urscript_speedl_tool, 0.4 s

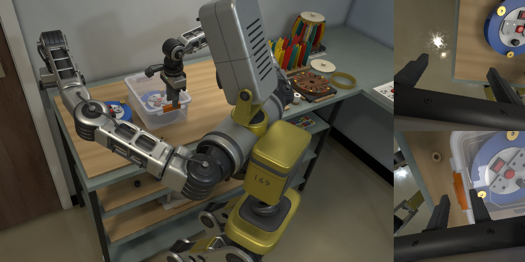R -38 739 990, 0 100 0, -51 0 86, 34. L -374 673 867, -1 100 0, 93 1 38, 100. Base. Camera 1705, 5 66 75, 100 -7 0

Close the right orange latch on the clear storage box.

speedl(in_tool([-0.001, 0.000, -0.019, 0.00, 0.00, 0.00]), a=5) # right
rq_move(176) # right
speedl(in_tool([0.000, 0.000, 0.000, 0.00, 0.00, 0.00]), a=5) # left
rq_move(22) # left
set_base([0.000, 0.000, 0.000])
